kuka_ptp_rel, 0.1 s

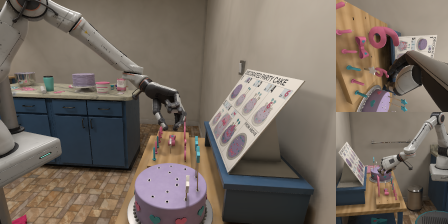R joints -51 25 104 -90 55 39, 595 354 1031, 41 -59 -70, 81 59 -3, 22, tips 22 45 177, 34 88 178, 9 88 178, -14 57 94, -30 56 84. Torso joints 571. Camera 827 -350 1306, -32 91 -28, 94 33 2

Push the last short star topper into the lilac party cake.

PTP_REL {A1 -0.52, A2 1.56, A3 -1.71, A4 0.52, A5 1.87, A6 1.06}
GRIP(22.2)
